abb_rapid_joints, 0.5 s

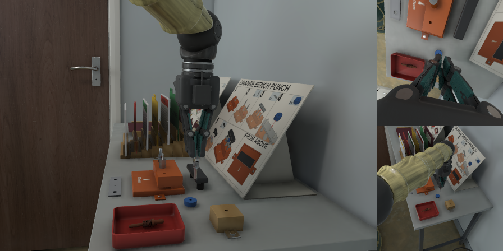R joints 128 27 53 97 -57 -71 -42, 759 -77 131, 0 0 -100, 100 10 0, 7. Torso joints 414. Camera 673 -664 287, 12 98 -18, 99 -11 3
MoveAbsJ [128.2,26.7,52.6,97.2,-57.1,-70.9,-42.0], vmax, fine, tool0;
g_MoveTo 6.6;
Set_torso [414.1];

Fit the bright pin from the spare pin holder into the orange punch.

MoveAbsJ [129.2,21.3,54.9,102.2,-55.5,-67.5,-33.0], vmax, fine, tool0;
g_MoveTo 0.0;
